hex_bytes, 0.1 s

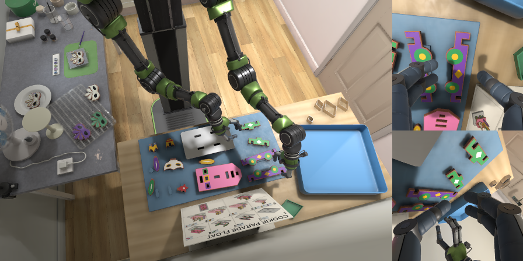R 184 1018 424, 72 70 2, 37 -41 84, 19, tips 0 -19 146, 12 17 146, -12 17 146. L 389 1058 262, 0 100 -1, 23 -1 -97, 57, tips 0 38 145, 12 -36 147, -12 -36 147. Base. Camera 1172, -1 92 39, 100 1 0

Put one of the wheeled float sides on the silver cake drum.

800800800800800800D7B8008008008008008008008008007FA8058438008008008C6800800800800800800800800800800800800
